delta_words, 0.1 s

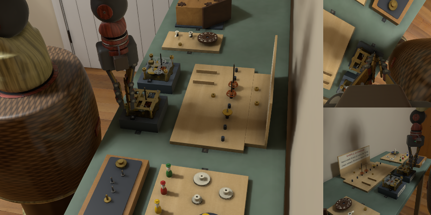R -147 670 835, 0 100 -1, -96 0 -30, 9. Camera 744, -5 64 76, 100 8 0

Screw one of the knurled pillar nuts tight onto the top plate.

R up 1 away 1 cw 21 close 2
